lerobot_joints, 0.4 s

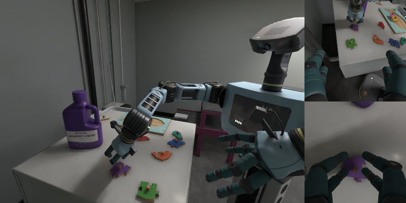R joints 95 19 -99 66 -111 96 21, 618 -201 70, 21 -47 -86, -91 -42 0, 25, tips 19 -21 131, 19 21 131, -19 21 131, -19 -21 131. L joints 45 40 -12 126 -94 93 -86, 443 115 232, 34 -69 -64, -85 -52 10, 112, tips 19 66 131, 19 -66 131, -19 -66 131, -19 66 131. Torso joints 765. Base. Camera 711 276 464, -43 -84 -33, -89 45 2
{"right_j1.pos": 95.3, "right_j2.pos": 19.1, "right_j3.pos": -99.3, "right_j4.pos": 66.1, "right_j5.pos": -111.2, "right_j6.pos": 96.5, "right_j7.pos": 21.1, "right_grip.pos": 22, "right_thumb_x.pos": 18.6, "right_thumb_y.pos": -20.6, "right_thumb_z.pos": 131.2, "right_index_x.pos": 18.6, "right_index_y.pos": 20.6, "right_index_z.pos": 130.9, "right_middle_x.pos": -18.6, "right_middle_y.pos": 21.1, "right_middle_z.pos": 131.2, "right_ring_x.pos": -18.6, "right_ring_y.pos": -21.0, "right_ring_z.pos": 131.0, "left_j1.pos": 45.3, "left_j2.pos": 39.9, "left_j3.pos": -12.0, "left_j4.pos": 125.8, "left_j5.pos": -94.1, "left_j6.pos": 93.2, "left_j7.pos": -85.9, "left_grip.pos": 100, "left_thumb_x.pos": 18.6, "left_thumb_y.pos": 66.1, "left_thumb_z.pos": 131.0, "left_index_x.pos": 18.6, "left_index_y.pos": -66.2, "left_index_z.pos": 131.0, "left_middle_x.pos": -18.6, "left_middle_y.pos": -66.2, "left_middle_z.pos": 131.0, "left_ring_x.pos": -18.6, "left_ring_y.pos": 66.2, "left_ring_z.pos": 131.0, "t1.pos": 764.7, "forward.pos": 0.0, "left.pos": 0.0, "turn_left.pos": 0.0}

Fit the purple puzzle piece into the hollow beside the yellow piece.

{"right_j1.pos": 95.3, "right_j2.pos": 19.5, "right_j3.pos": -99.4, "right_j4.pos": 66.5, "right_j5.pos": -111.2, "right_j6.pos": 96.3, "right_j7.pos": 21.1, "right_grip.pos": 23, "right_thumb_x.pos": 18.6, "right_thumb_y.pos": -20.7, "right_thumb_z.pos": 131.2, "right_index_x.pos": 18.6, "right_index_y.pos": 20.3, "right_index_z.pos": 131.5, "right_middle_x.pos": -18.6, "right_middle_y.pos": 21.4, "right_middle_z.pos": 131.4, "right_ring_x.pos": -18.6, "right_ring_y.pos": -21.1, "right_ring_z.pos": 131.3, "left_j1.pos": 45.3, "left_j2.pos": 39.9, "left_j3.pos": -12.0, "left_j4.pos": 125.8, "left_j5.pos": -94.1, "left_j6.pos": 93.2, "left_j7.pos": -85.9, "left_grip.pos": 100, "left_thumb_x.pos": 18.6, "left_thumb_y.pos": 66.1, "left_thumb_z.pos": 131.0, "left_index_x.pos": 18.6, "left_index_y.pos": -66.2, "left_index_z.pos": 131.0, "left_middle_x.pos": -18.6, "left_middle_y.pos": -66.2, "left_middle_z.pos": 131.0, "left_ring_x.pos": -18.6, "left_ring_y.pos": 66.2, "left_ring_z.pos": 131.0, "t1.pos": 764.7, "forward.pos": 0.0, "left.pos": -0.1, "turn_left.pos": 0.0}
